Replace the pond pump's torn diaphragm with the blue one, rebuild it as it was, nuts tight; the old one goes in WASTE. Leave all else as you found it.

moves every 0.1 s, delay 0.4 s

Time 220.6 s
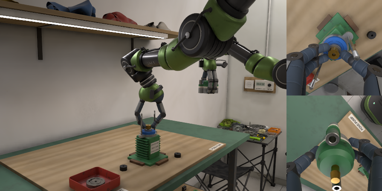C507 R577530543500600500513500401049t500467645i512533646m488533646e627508461 L507556480493600499599507510019t500519644i512483646m488483646e539485406

Lt500498501i500503501m500502501
Lt500496500i500505500m500504500
Lt500495500i500505500m500505500
L500499497500501501500t500499500i500501500m500501500
L500499497500505500500t500490496i500508497m500508497
L500499497500524500500t500498500i500502500m500502500
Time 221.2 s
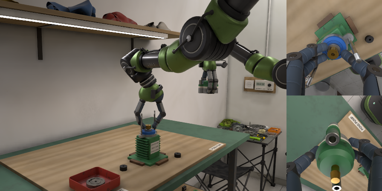C507 R577530543500600500513500401049t500467645i512533646m488533646e627508461 L507556480493600499599507514022t500520645i512481647m488481647e539486405

L500499497501546500500t500492497i500507498m500506498
L500499497501565500500t500485493i500512495m500510496
L500499497500575500500t500483492i500512495m500511496
L500498496500580500500t500487495i500508497m500507498
L500498496499582500500t500482492i500512495m500511496
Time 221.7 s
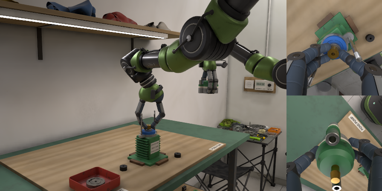C507 R577530543500600500513500401049t500467645i512533646m488533646e627508461 L507556480493600500600507503013t500516645i512486646m488486646e539483408

L499498496499582500500t500478490i500515494m500513495
L499498497499579500500t500479490m500513494
L500498496499559500500i500514494
Lt500481491m500512495
hold
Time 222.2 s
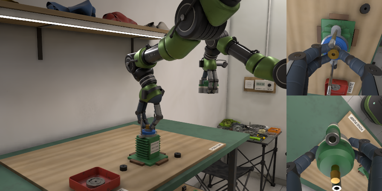C507 R577530543500600500513500401049t500467645i512533646m488533646e627508461 L506557479496600507559508420010t500515644i512488646m488488645e538470419

Lt500487495i500509497m500508497
L501498497t500488495i500508497m500507497
hold
Lt500491497i500506498m500506498
Lt500497499i500502499m500502499
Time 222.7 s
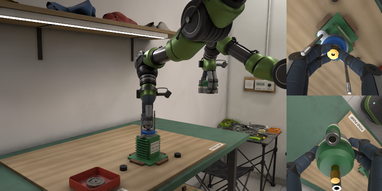C507 R577530543500600500513500401049t500467645i512533646m488533646e627508461 L506557479501600507502507400009t500514644i512488646m488488645e542474418

L501498498500496500500t500501500i500499500m500499500
Rt500523493i500480495m500483497 L501498498500477500500t500502500i500498500m500498500
L502499498500454500500t500503500i500497500m500497500
L502498498500434500500t500503500i500496500m500497500
L502498497500424500500
L502498497500420499500t500501499
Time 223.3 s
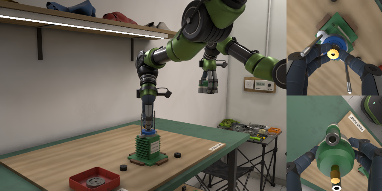C507 R577530543500600500513500401049t500467645i512533646m488533646e627508461 L506556479500600507503507400013t500516645i512486646m488486646e542473418

L503498497500419499500m500499500
L502498497500418499500
Rt500522494i500481496 L503497497500422499500
L503497497500442498500
L503498497500465498500i500499500m500499500
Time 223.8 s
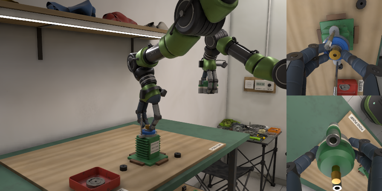C507 R577530543500600500513500401049t500467645i512533646m488533647e627508461 L506557480494600505577508437021t500520644i512482646m488483646e537474415

Lt500500501i500498500m500498500
Lt500501501m500497500
Lt500501501i500498500
Lt500501501i500498501m500498501
Lt500497501i500503501m500503501
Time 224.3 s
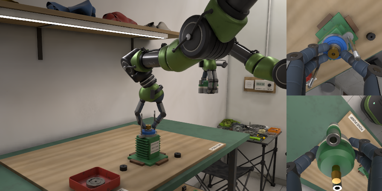C507 R577530543500600500513500401049t500467645i512534646m488533647e627508461 L507556480493600499599507512021t500520644i512482646m488482646e539486405

Rt500521494m500483496 L501499498501501500500t500496500
Lt500495500i500505500m500505500
Lt500499500i500501500m500501500
L500498499500505500500t500490496i500508497m500508497
L500498498500524501500t500479490i500517493m500516493
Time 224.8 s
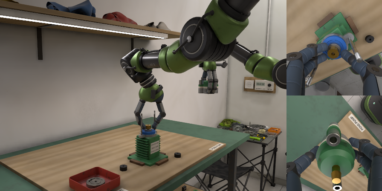C507 R577530543500600500513500401049t500467645i512534646m488533647e627508461 L507556480493600499599507515021t500519646i512482647m488481647e540486405

L500498498500547501500t500478489i500519493m500518493
L500498497500565501500t500484493i500512495m500511496
L499498497500576500500t500482492i500513495m500512496
L499498497500580499500t500481491m500512495
L499498497499582499500t500479490i500515494m500514494
